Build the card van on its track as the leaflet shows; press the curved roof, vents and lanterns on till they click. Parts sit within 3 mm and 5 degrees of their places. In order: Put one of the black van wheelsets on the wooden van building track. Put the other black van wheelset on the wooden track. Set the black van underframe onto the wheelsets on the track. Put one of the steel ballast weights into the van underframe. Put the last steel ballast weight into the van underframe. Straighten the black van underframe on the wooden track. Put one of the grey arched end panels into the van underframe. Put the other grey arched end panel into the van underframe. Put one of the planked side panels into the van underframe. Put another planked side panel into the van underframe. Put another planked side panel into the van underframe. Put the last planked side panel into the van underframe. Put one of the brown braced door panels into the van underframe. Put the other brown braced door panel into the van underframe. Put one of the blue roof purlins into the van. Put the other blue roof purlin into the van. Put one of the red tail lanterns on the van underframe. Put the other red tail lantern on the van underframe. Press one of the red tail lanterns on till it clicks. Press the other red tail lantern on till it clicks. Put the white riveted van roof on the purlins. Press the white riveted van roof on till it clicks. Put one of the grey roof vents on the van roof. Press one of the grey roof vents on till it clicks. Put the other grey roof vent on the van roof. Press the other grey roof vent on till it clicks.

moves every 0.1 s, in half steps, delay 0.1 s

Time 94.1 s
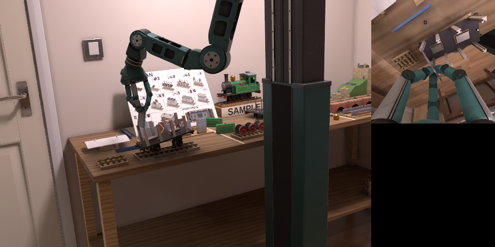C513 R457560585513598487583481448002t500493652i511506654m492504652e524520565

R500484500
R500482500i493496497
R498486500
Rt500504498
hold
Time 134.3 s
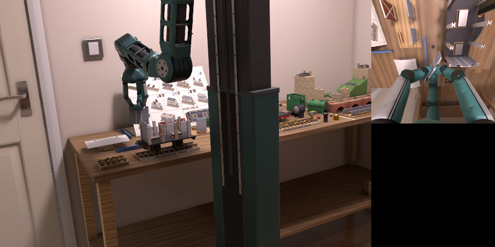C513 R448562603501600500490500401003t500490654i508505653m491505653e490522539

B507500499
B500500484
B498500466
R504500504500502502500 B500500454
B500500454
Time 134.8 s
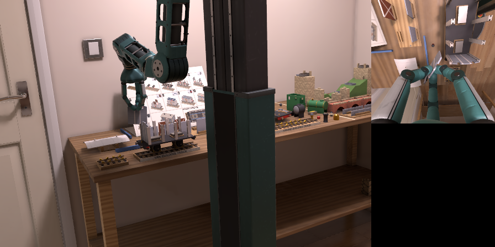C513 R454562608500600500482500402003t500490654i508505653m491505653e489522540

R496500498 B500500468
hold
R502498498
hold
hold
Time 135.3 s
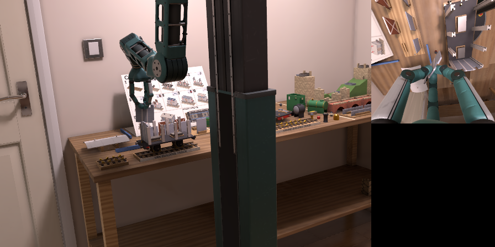C513 R457562611500600500476500403003t500490654i508505653m491505653e489522541

R498500500
hold
hold
R500500500
hold
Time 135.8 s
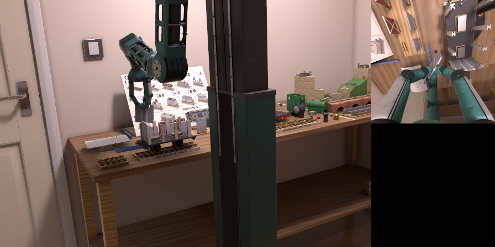C513 R457562611500600500476500403003t500490654i508505653m491505653e489522541

hold
R532476491502518502500
R564450481502540502500
R593438472502558504500
R609444468502570504500
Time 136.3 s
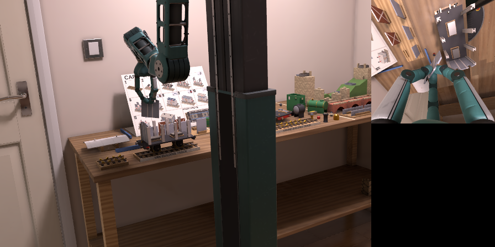C513 R468554608498600502453501412003t500490654i508505653m491505653e492522539

R617472466502576504500
R613504468502576504500
R589526474502562504500
R560534483500544502500
R530526491500524500500
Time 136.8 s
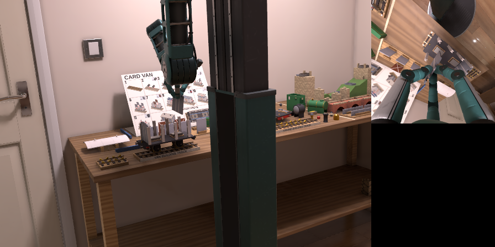C513 R493554601495600506412499452003t500490654i508505653m491505653e497523530

hold
hold
hold
R496502498500502486500
R494504498501504476500
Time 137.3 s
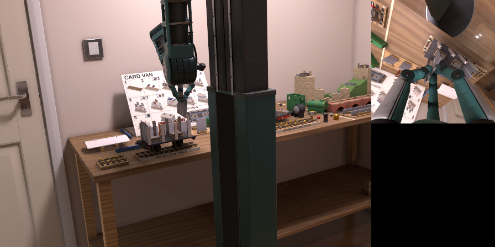C513 R494556600499600506410502456003t500490654i508505653m491505653e497523530

R494502498502502482500
R498500500
hold
R502500500
Ri495496496m503497498
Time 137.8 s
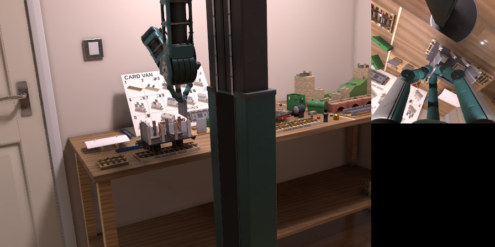C513 R494556600507599507410510457003t500490654i508505653m491505653e496523531

hold
R500500500498500502500
R502502502498500504500
R504504502498500506500i495496498m503497498
Ri495496498m503497498
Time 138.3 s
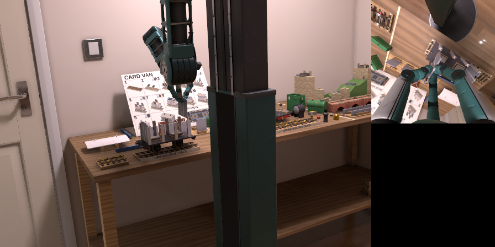C513 R494557600505600506410507456003t500490654i508505652m491505653e496523531

Ri495496498m503497498
Ri495496497m503497498
Ri495496497m503497498
R500500500500500498500i495496497m503497498
R498500500502502496500i495496497m503497498
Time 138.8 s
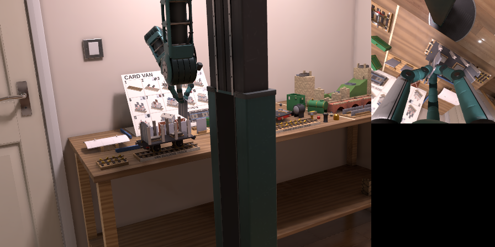C513 R494557600505600506410507456003t500490654i508505653m491505653e496523531

R498502500502502496500i496496497m503497498
Ri496496497m503497498
Ri496496497m503497498
Ri496496497m503497498
Ri496496497m503497498
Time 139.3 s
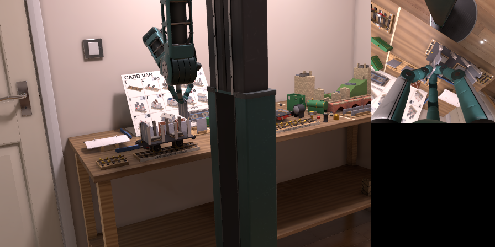C513 R494557600506600506410509457003t500490654i508505653m491505653e496523531

R500500500502500500500t500508496i496496497m503497498
R498500498i496496498m503497498
R498500498504500500500i496496498m503496498
Ri496496498m503496498
Ri495496497m503497498
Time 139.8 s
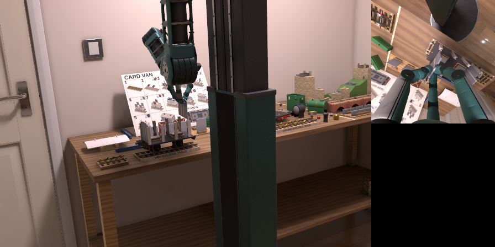C513 R494557600507599509410510457003t500490654i508505653m491505653e497523530

Ri495496497m503497498
Ri495496497m503496498
Ri496496497m503496498
R500502500i496496497m503496498
R500504500i496496498m503496498
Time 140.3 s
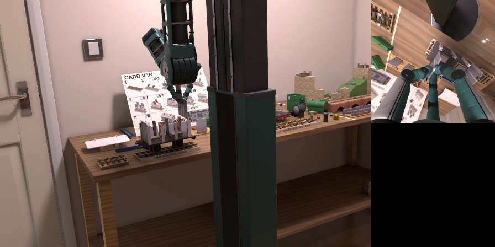C513 R494557600506599509410510457003t500490654i508505653m491505653e497523530

R500506500i496496498m503496498
R500506500i496496498m503496498
Ri496496497m503496498
Ri496496497m503496498
Ri496496497m503496498
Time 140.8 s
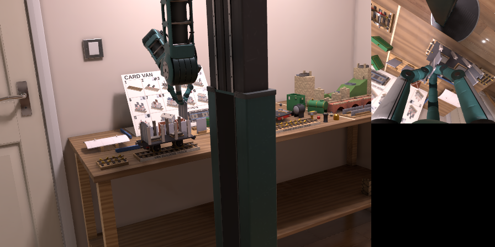C513 R494558600506599509410509457003t500490654i508505653m491505653e497523529

Ri496496498m503496498
R502500498i496496498m503496498
R504500496498498502500i496496498m503496498
R504502496i496496497m503496498
R502504498i496496497m503496498
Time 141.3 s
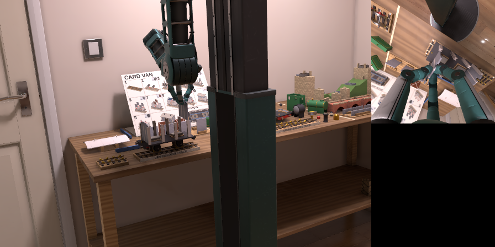C513 R494558600505600508410508457003t500490654i508505653m491505653e497523529

R500506500i496496497m503496498
R500508500i496496498m503496498
R500508500i496496498m503496498
Ri496496498m503496498
Ri496496498m503496498
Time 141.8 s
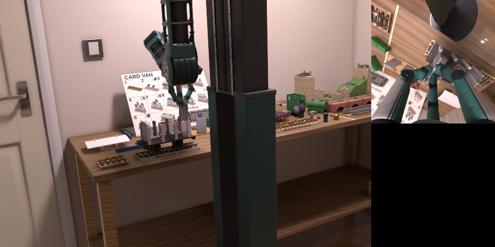C513 R494560600505600508410508457003t500490654i508505653m491505653e497523528

Ri496496497m503496498
Ri496496497m503496498
Ri496496497m503496498
Ri496496498m503496498
R496502504494500496500i496497498m503496498
R494508508488500490500i496496498m503496498
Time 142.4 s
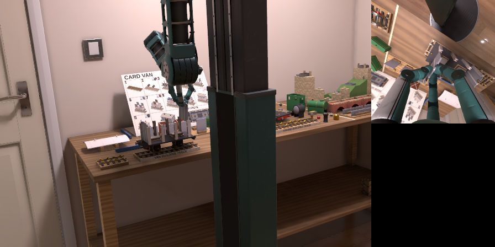C513 R494560600506600507410508457003t500490654i508505653m491505653e497523529

R494516508488500490500i496496498m503496498
R496524504492500494500i496496498m503496498
R498532502i496496497m503496498
R500538500i496496497m503496498
R502540498i496496497m503496498
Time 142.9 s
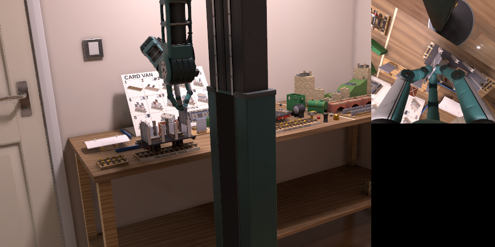C513 R493566601511599500411510456003t500490654i508505653m491505653e496523533

R500536498i496497498m503496498
R500528500i496497498m503496498
R500522502i496497498m503496498
R500512500i494497497m505497498
hold
